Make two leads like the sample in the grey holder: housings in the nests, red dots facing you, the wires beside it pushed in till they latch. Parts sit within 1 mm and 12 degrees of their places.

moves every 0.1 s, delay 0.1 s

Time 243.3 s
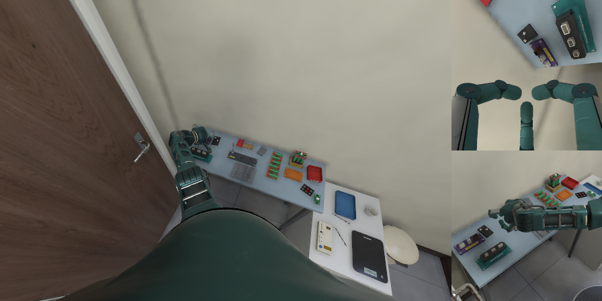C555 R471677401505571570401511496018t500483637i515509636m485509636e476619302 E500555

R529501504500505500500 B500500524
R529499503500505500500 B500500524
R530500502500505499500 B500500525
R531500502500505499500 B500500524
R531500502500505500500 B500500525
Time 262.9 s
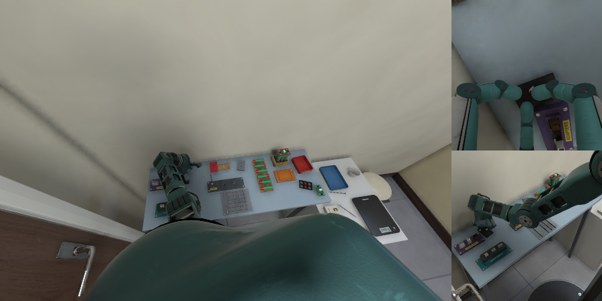C555 R445704352500600500444500417017t500483637i515509636m485508636e469633282 E465555

R495488498499482500500
R495488498500482500500
R495488497500482500500
R495488497500482500500
R495488496500482500500
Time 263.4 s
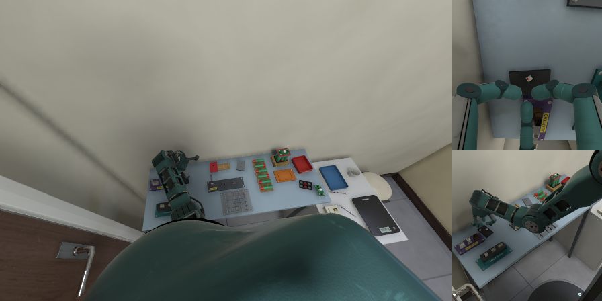C555 R443698351500600499476500403017t500483637i515509636m485508636e472637277 E465555

R495488496500482500500
R495488496500482501500
R495489496500482501500
R495489497500483500500
R496490497500485500500
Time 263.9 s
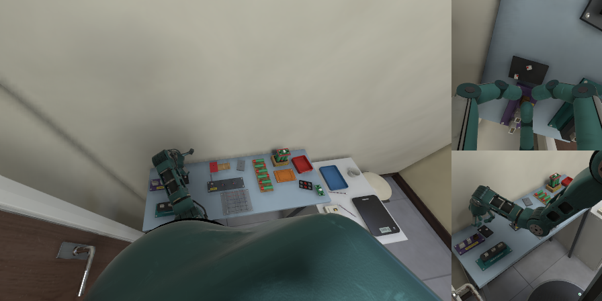C555 R440691348500600500509500400017t500483637i515509636m485508636e474639274 E465555

R496492497500487500500
R497494497500490500500
R498495498500493500500
R499497499500496500500
hold
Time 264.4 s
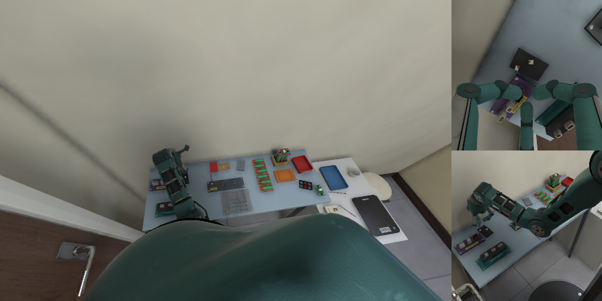C555 R438688347500600500526500403017t500483637i515509636m485508636e475639273 E465555

hold
R503505503500501501500
R506510505500502501500
R507512506499502501500
R506510506
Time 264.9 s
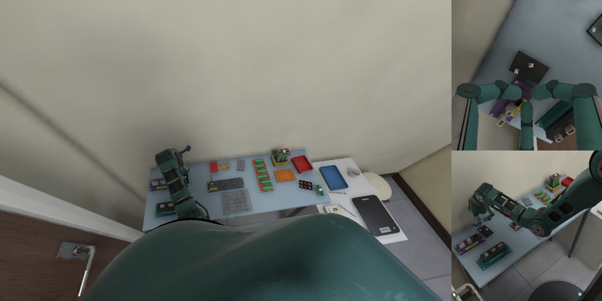C555 R440692349499600499524500403017t500483637i515509636m485508636e476639274 E465555

R503506503500501501500
hold
R500500500
hold
hold
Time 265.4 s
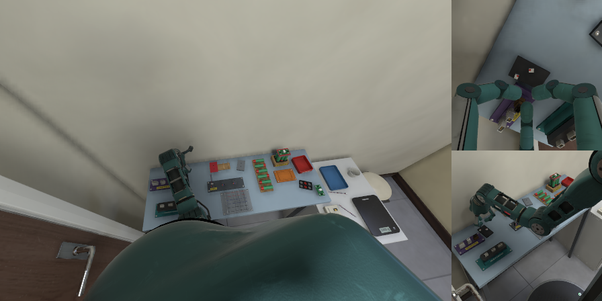C555 R441693350498600499523500403017t500483637i515509636m485508636e476639274 E465555

R500499500e500504500
Re500509500
Re500512501
Re499512501
R500500500e499511502
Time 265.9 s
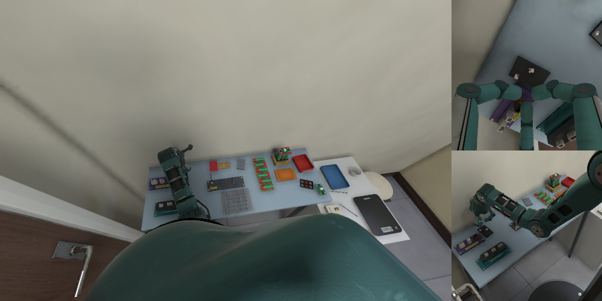C555 R441688350498600500523500403017t500483637i515509636m485508636e476639275 E465555

Re499507501
hold
hold
hold
hold
R497495497500499499500
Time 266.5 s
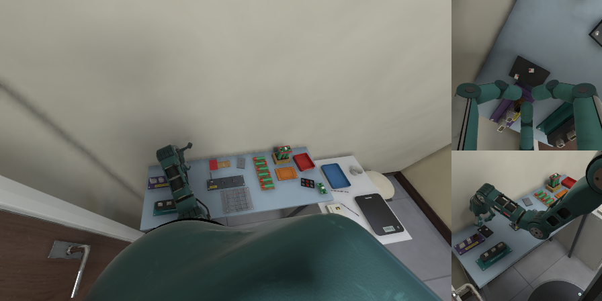C555 R441687350498600500523500403017t500483637i515509636m485508636e476639275 E465555

R494490494
R493489493500498499500
R494491494500498499500
R497494497
hold
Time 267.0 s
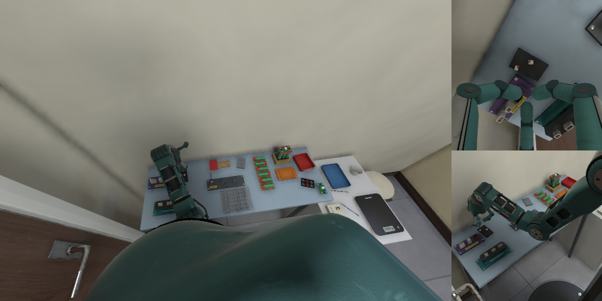C555 R438682347500600500526500403017t500483637i515509636m485508636e475639274 E465555

hold
hold
hold
R504511502
R509523504
R512529505500501500500
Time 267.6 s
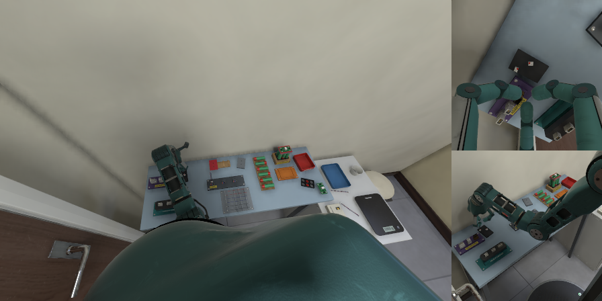C555 R440687348500600499526499403017t500483637i515509636m485508636e476639274 E465555

R512529506
R510526505
R508520503
R504511501
hold
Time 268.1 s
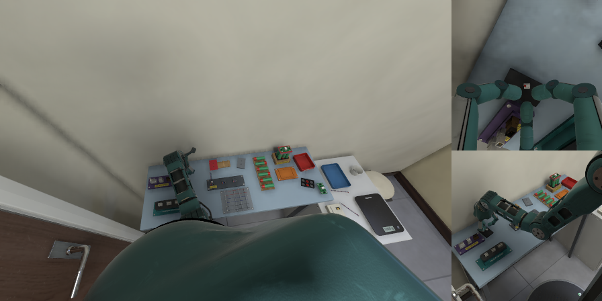C555 R445698350500600499525499403017t500483637i515509636m485508636e478639274 E465555

R500500500
hold
hold
R498507498
R496514496
R496515496
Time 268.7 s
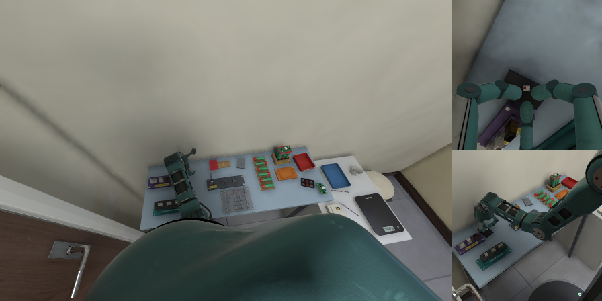C555 R444701350500600500525500403017t500483637i515509636m485508636e478640274 E465555

R498511499
R500506500
hold
hold
hold
R500501500
